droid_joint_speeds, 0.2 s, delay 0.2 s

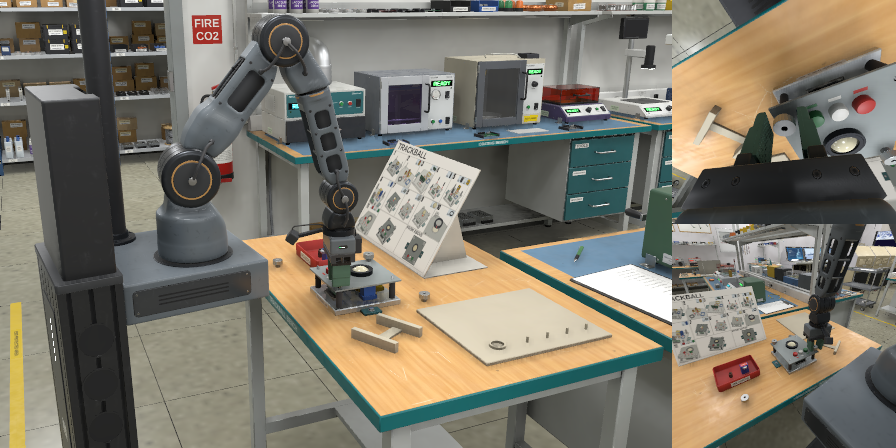R joints 12 30 135 0 14 7, 364 -62 85, 1 0 -100, 31 95 0, 32. Torso joints 555. Base. Camera -352 -1328 666, 47 83 -30, 87 -49 0

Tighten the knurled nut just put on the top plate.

[0.02, -0.01, 0.01, 0.14, -0.01, -2.29, 0.66, 0.000, 0.000, 0.000, 0.00]
